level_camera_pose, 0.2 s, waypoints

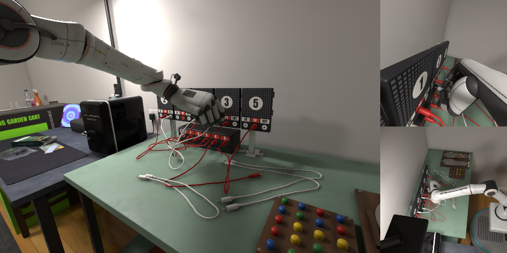R 85 198 674, 43 88 22, 78 -23 -59, 0, tips 24 53 154, 26 78 157, 9 64 91, -14 61 81, -31 59 73. Base. Camera 1097, -2 28 96, 100 6 0
R521550419543588522578477441000t500500500i500500500m500500500r500500500l500500500 B500500500

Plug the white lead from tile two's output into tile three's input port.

R521550419541588523578478441000t500504498i501495498m500500499r499500500l501500499
